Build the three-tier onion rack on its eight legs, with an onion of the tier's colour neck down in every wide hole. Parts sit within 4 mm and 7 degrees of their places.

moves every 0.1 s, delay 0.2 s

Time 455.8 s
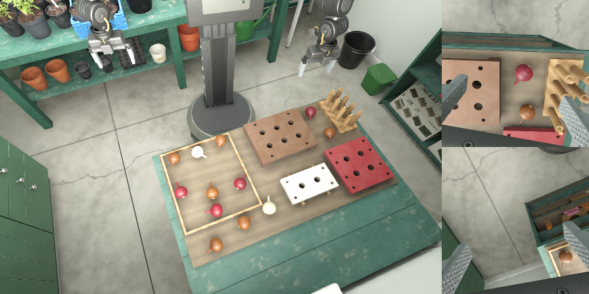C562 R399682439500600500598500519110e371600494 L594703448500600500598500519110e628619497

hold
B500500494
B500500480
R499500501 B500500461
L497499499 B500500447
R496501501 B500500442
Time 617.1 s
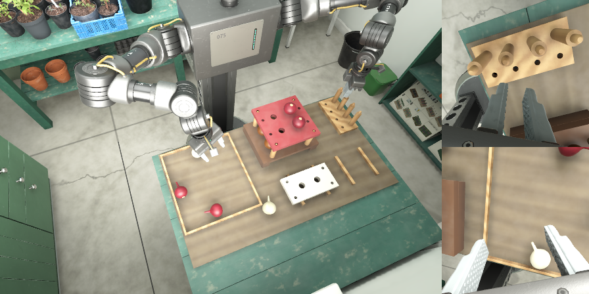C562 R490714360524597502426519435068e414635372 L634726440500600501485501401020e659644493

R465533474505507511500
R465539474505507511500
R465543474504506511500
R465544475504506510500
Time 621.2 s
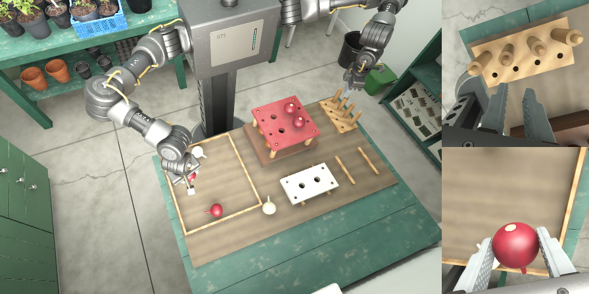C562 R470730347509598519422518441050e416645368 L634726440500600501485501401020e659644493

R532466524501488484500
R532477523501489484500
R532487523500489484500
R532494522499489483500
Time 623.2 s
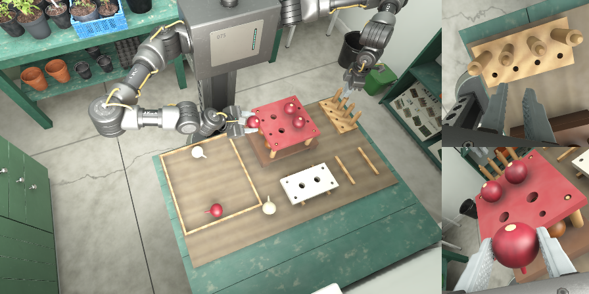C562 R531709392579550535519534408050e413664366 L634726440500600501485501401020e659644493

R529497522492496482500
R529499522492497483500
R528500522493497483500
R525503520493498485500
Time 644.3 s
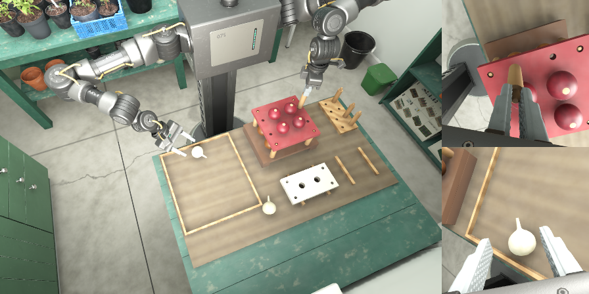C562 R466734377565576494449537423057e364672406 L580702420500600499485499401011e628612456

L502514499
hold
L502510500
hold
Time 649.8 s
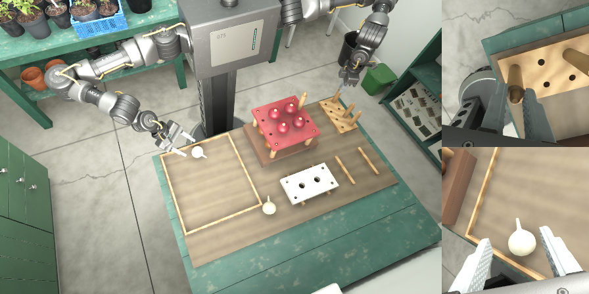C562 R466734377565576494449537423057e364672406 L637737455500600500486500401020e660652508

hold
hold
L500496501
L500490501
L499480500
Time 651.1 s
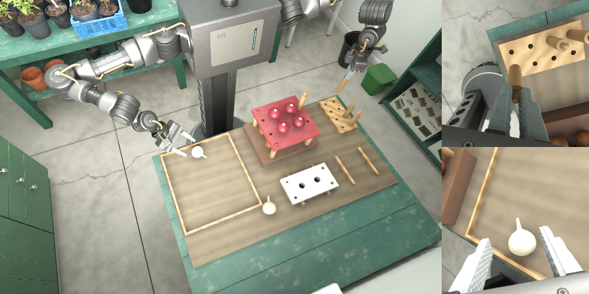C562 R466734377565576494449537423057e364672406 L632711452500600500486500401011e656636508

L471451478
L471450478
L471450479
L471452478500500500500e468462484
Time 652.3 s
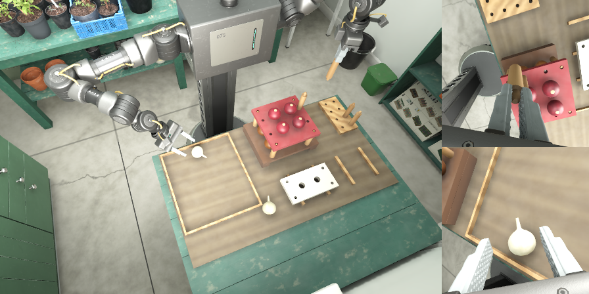C562 R466734377565576494449537423057e364671406 L598665427501600500485500401011e624595485

L471500478e482496475
L471500478e481496475
L471500479e480497476
L472500479e479498477
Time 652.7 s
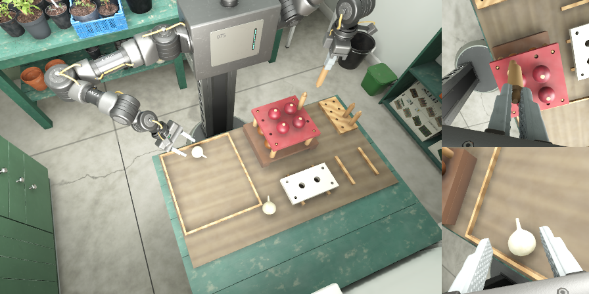C562 R466734377565576494449537423057e364672406 L587665418500600500486500401011e617593475

L471500479
L471500478
L471500478
L472503478
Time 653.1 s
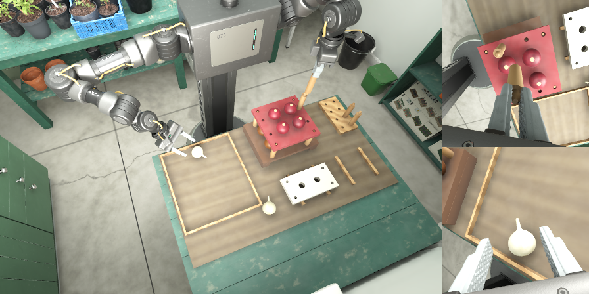C562 R466734377565576494449537423057e364672406 L576665409500600500485500401011e608592465

L472507478
L471515478
L471523479
L472533479e483515469
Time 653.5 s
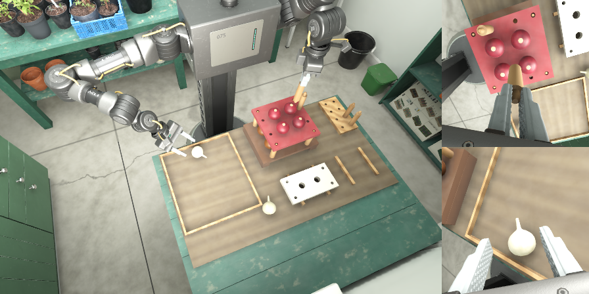C562 R466734377565576494449537423057e364672406 L564667400500600500486500401011e599593455

L474540480e487521466
L477544483e491526466
L482543486
L489539491
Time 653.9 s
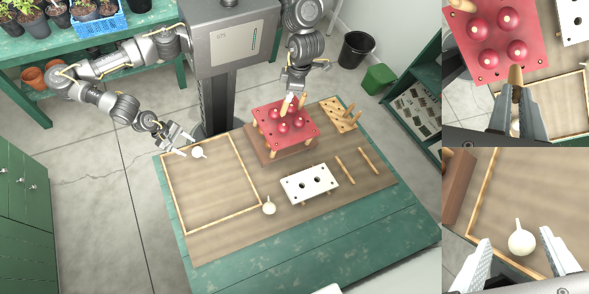C562 R466734377565576494449537423057e364672406 L553678392501600500485501401011e592598443

L494532496
L498522499
L500514500
L500507500
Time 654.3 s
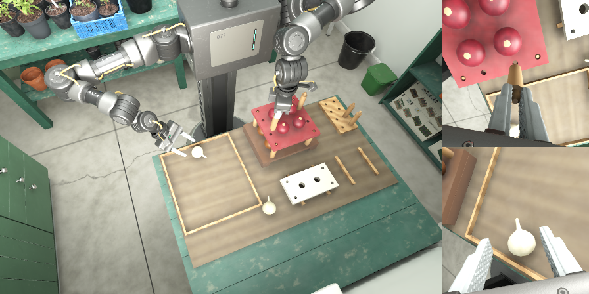C562 R466734377565576494449537423057e364672406 L548693388500600500485500401011e590608433

hold
hold
hold
L501503502
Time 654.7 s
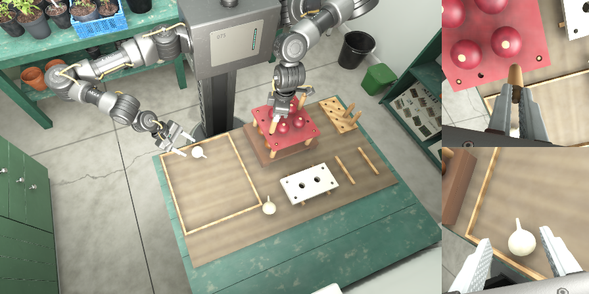C562 R466734377565576494449537423057e364672406 L547698388500600500485500401011e591610431

L501506502
L501508501
L501509500
L501511500
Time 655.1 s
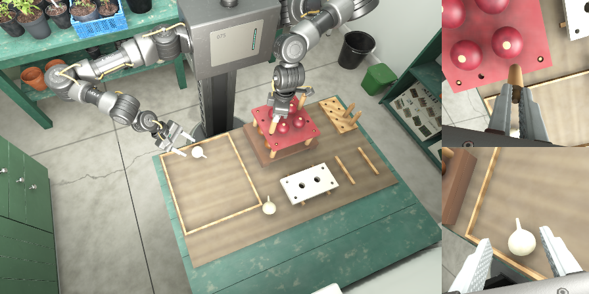C562 R466734377565576494449537423057e364672406 L547699388500600500486500401011e591611430

L500512501
L500515501
L501516500
L502514499
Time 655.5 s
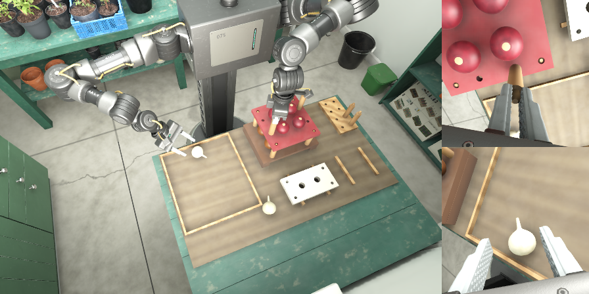C562 R466734377565576494449537423057e364672406 L547702388500600499486499401011e592613429

L502511500
hold
hold
L501505500
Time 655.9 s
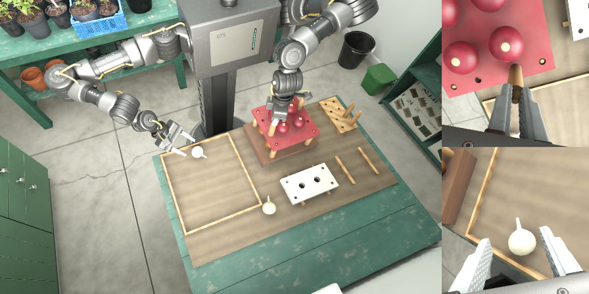C562 R466734377565576494449537423057e364672406 L547704388500600499485499401011e592614428

L501500501501500500510
L501500501501500500509
L501499501
hold
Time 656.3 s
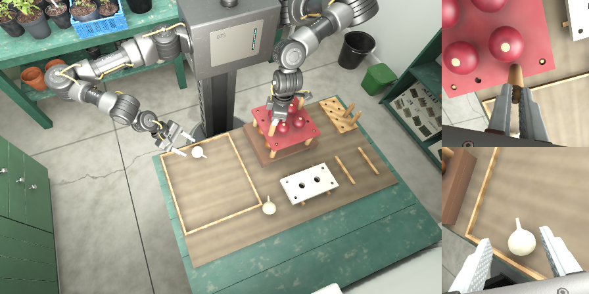C562 R466734377565576494449537423057e364672406 L547704388500600500485500401016e593614428

hold
L500497500
L501493500
L501488500e497490506
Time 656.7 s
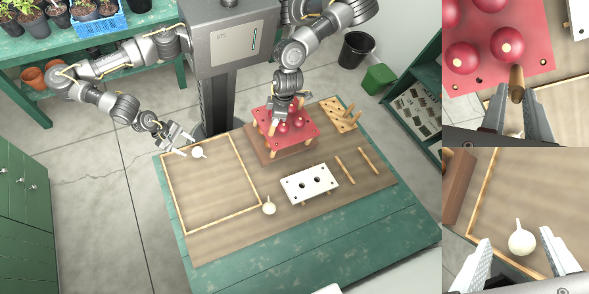C562 R466734377565576494449537423057e364672406 L547704388500600500485500401020e593614428

L501485500
L504487502
L509492503
L517496506
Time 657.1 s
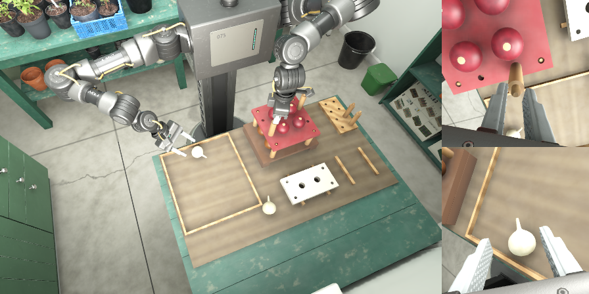C562 R466734377565576494449537423057e364672406 L548700388500600500485500401020e592611430

L525499508
L533500511
L538500513
L540500514
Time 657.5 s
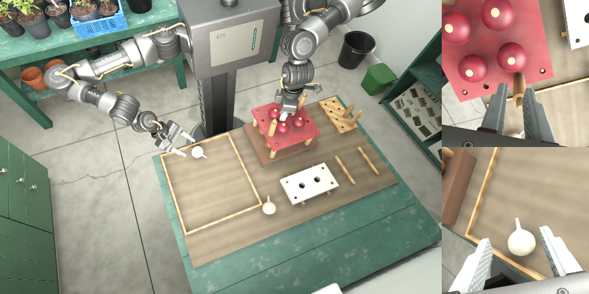C562 R466734377565576494449538423057e364672406 L555698391500600500486500401020e597610434

L540500514e529498521
L540500513e527498522
L540500513e527499523
L540500513
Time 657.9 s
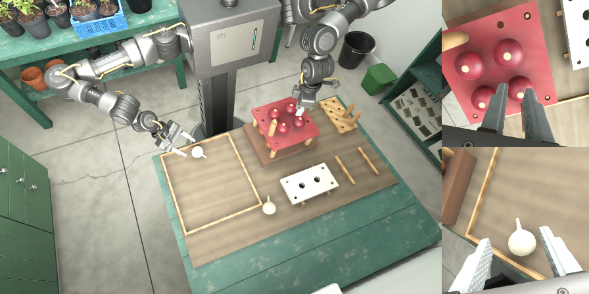C562 R466734377565576494449537423057e364672406 L571698396500600500485500401020e610610441

L541500514
L541500514
L540500514
L540500514
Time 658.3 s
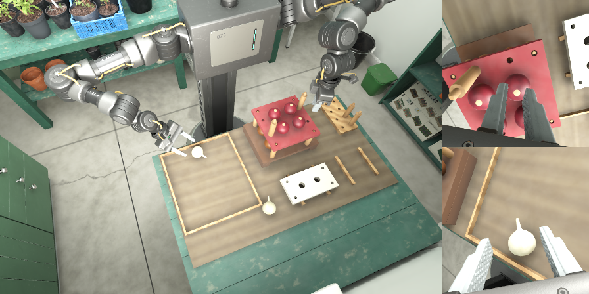C562 R466734377565576494449537423057e364672406 L587698401500600500485500401020e620610450

L540499513e520502524
L540500513e518502524
L540500513e517503524
L540501514
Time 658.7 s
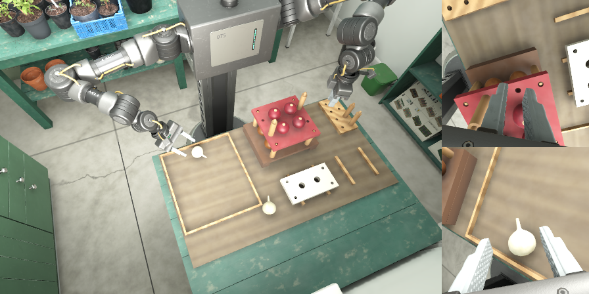C562 R466734377565576494449538423057e364672406 L601698406500600500485500401020e630612460

L540502513
L540508513
L540515513
L540526514
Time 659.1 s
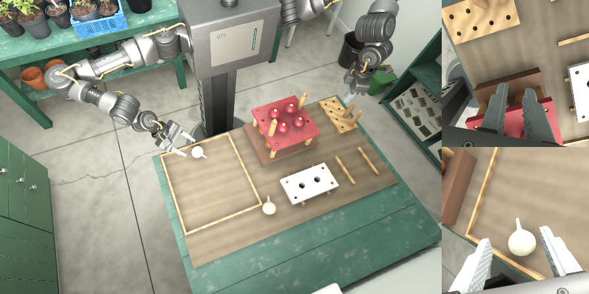C562 R466734377565576494449537423057e364672406 L618699412499600500485500401020e637614469

L540534514
L541541513
L539542513e522533511
L534538511e520534510
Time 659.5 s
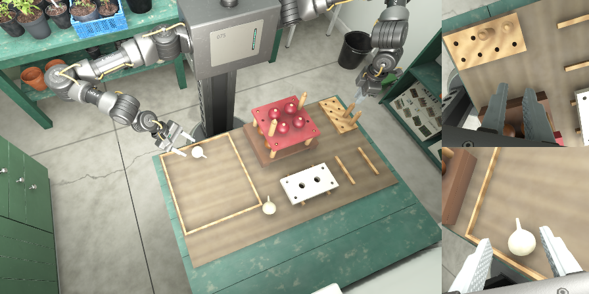C562 R466734377565576494449537423057e364672406 L634709417499600500485500401020e645622475

L528532510e517532510
L520522507
L512514504
L505506502
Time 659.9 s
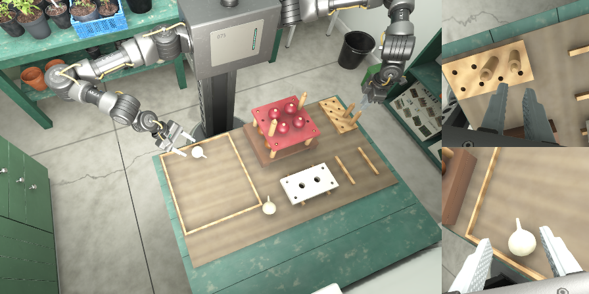C562 R466734377565576494449537423057e364672406 L646723421499600500485500401020e653635479

hold
hold
L500500500
hold
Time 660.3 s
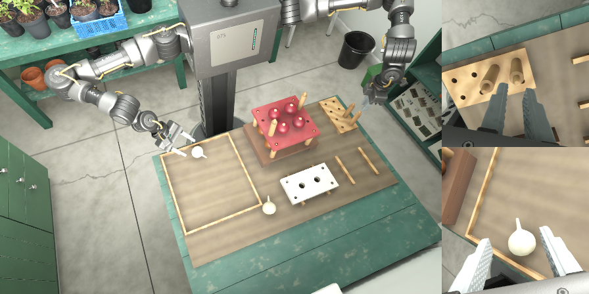C562 R466734377565576494449537423057e364672406 L650726422500600500485500401020e654638480

L500504500
L500510499
L500516499
L500520499e505516498
L501519499e505518498
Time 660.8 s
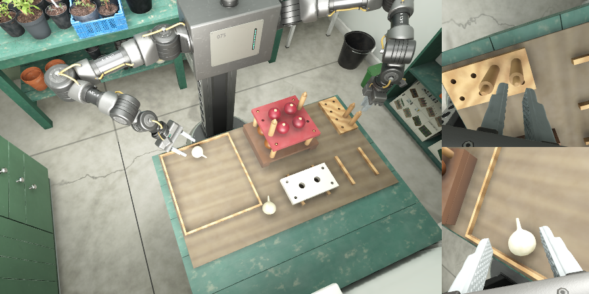C562 R466734377565576494449537423057e364672406 L650728422500600500485500401020e655639480

L501516500
L500512500
L499508500
hold
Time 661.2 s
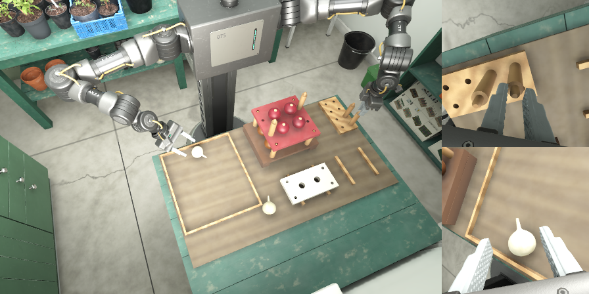C562 R466734377565576494449537423057e364672406 L650735422500600500486500401020e656645479

L500501500
hold
L500501500500501500481
L500500500
hold
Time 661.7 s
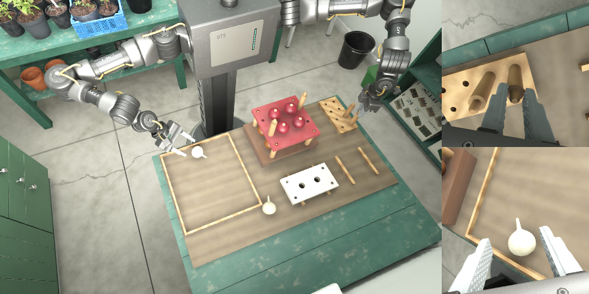C562 R466734377565576494449537423057e364672406 L650738422500600500486500401020e656646478

hold
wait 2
L500498500
L500494500
L500485500
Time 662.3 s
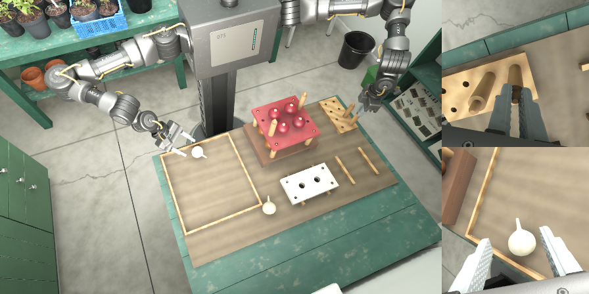C562 R466734377565576494449537423057e364672406 L650738422500600500485500401011e656646478

L500475500
L497465500
L493457499
L486451496e491473501
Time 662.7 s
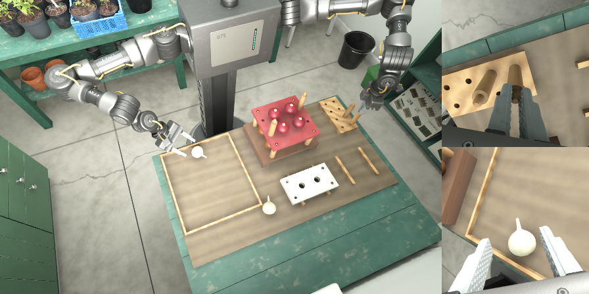C562 R466734377565576494449537423057e364672406 L650734422500600500485500401011e656643479

L478450493e485465496
L470451491e481460493
L464453490e477459491
L461458489e475461490
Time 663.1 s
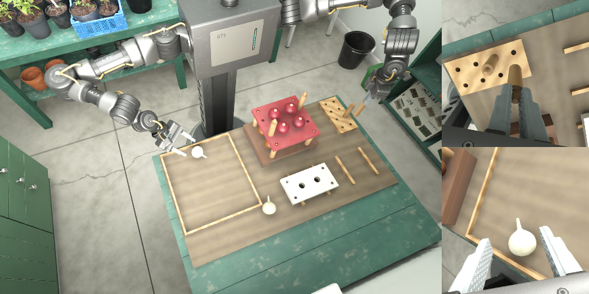C562 R466734377565576494449537423057e364672406 L645714420500600500485500401011e652633480

L460466489500500500500e476469488
L460478489e481479486
L460488488e484486483
L460495488
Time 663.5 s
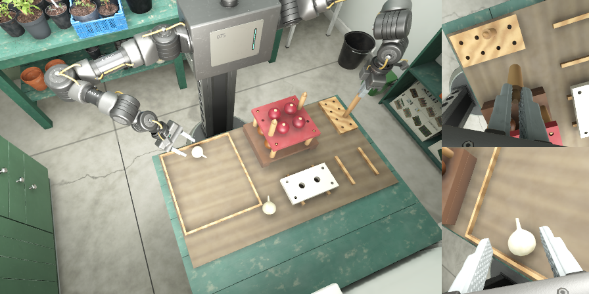C562 R466734377565576494449537423057e364672406 L630698416501600500485500401011e643618476

L460499488
L460500488
L460500488
L460500489
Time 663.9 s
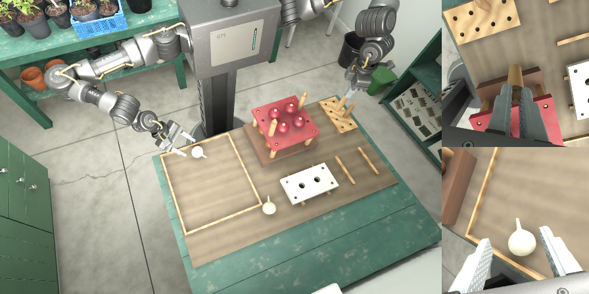C562 R466734377565576494449537423057e364672406 L614694411501600500485500401011e637614468

L460502489e481495478
L464505490e481496479
L469508491e484499480
L476509493
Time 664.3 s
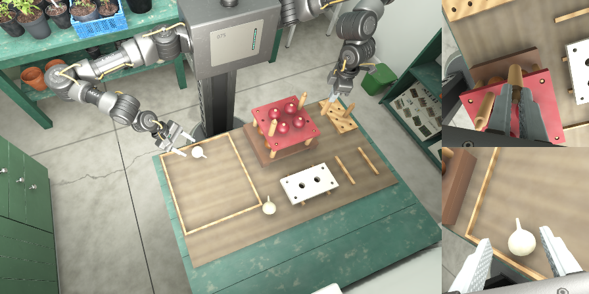C562 R466734377565576494449537423057e364672406 L598695407501600500485500401011e630612459

L483507495
L491504498
hold
L500500500
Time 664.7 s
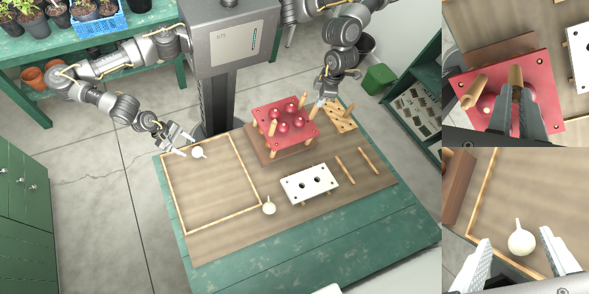C562 R466734377565576494449537423057e364672406 L588698404501600500485500401011e625612452

L500500500
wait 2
L500503500500499500500
L500506500
L501508500
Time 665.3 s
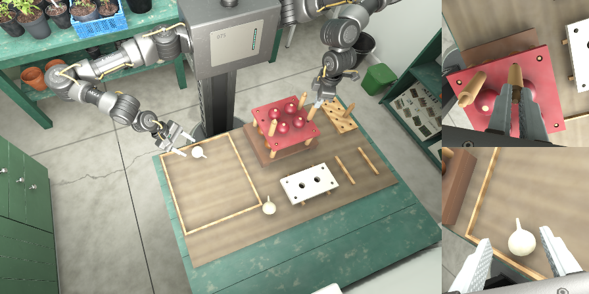C562 R466734377565576494449537423057e364672406 L587698403500600500485500401011e624612451

L501509500
L500511500
L500513500
L500515500
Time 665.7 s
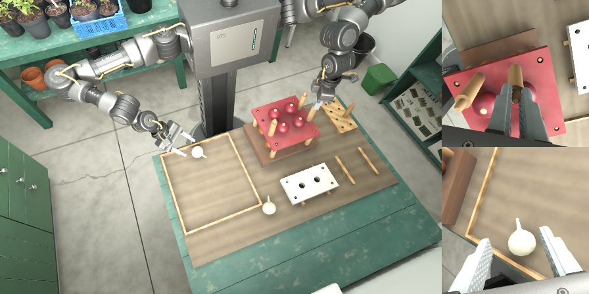C562 R466734377565576494449537423057e364672406 L587701403500600500486500401011e625614450

L501516500
L502514499
L502511499
L501510500
